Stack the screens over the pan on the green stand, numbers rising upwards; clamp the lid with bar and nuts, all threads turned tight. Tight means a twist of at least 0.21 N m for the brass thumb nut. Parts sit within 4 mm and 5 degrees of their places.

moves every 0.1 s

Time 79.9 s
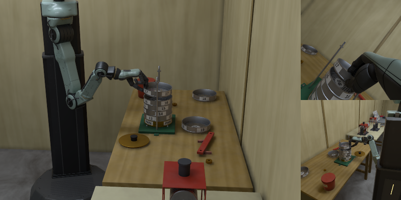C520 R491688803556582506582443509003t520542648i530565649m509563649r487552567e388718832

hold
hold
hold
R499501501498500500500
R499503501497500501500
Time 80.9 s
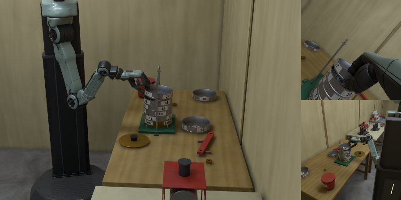C520 R493691803552586503585448511003t520542648i530565649m509563649r487552567e391718832

R498507500500500495500
R497508500500500494500
R497508500501500495500t501516495
R497507500501500495500
R498505500500500496500
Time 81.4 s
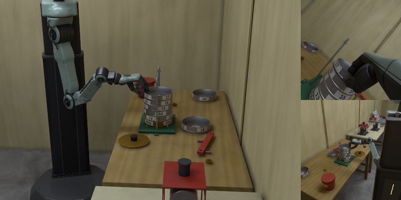C520 R492695803559581504580441511003t520542648i530565649m509563649r487552567e384720837

R498503501
hold
R499500500
Ri499495499m498490495
hold
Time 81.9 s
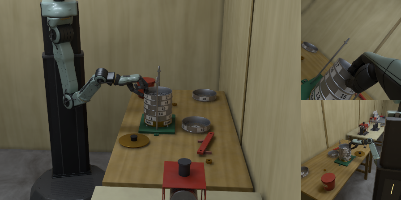C520 R491695804559581504580441511003t520542648i530566650m508563649r487552567e382720838

hold
R500501500t500508498i500497499m500495498
Rt501500500i500500499m501500500
Rt500499500m501501500
Ri500501500
Rt500499500m500501499
Rt500498500i500501500
Rt500494500i500505499m500505499r500500501
Rt499492500i500509499m500511500r500498505
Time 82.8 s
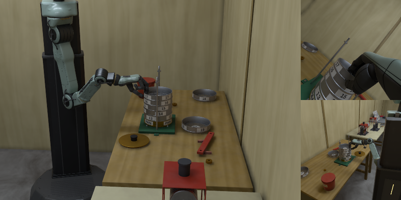C520 R491696804559580504580441511013t520537648i530570649m508568649r487552568e382720838

Ri500508500r500499506
Rt499498501i500504501m500505501r500499506
Rt500502501r500499506
Rt500503500r500498505
Rt500503500r500498504
